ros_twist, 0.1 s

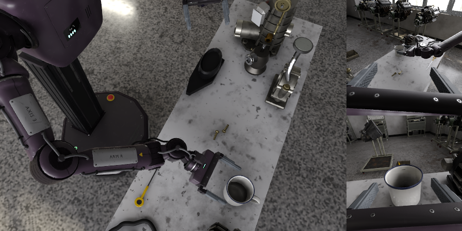R 727 -160 874, 96 -3 -27, -3 -100 0, 110. L 461 210 1114, 54 -78 -33, -83 -56 -3, 110. Camera 641 -412 1747, -19 40 -90, 90 44 1

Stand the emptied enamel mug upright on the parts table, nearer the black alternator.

right_twist: {linear: {x: -0.107, y: 0.013, z: 0.141}, angular: {x: -0.01, y: 0.83, z: 0.00}}
right_gripper: {position: 0.110}
left_twist: {linear: {x: 0.000, y: 0.000, z: 0.000}, angular: {x: 0.00, y: 0.00, z: 0.00}}
left_gripper: {position: 0.110}
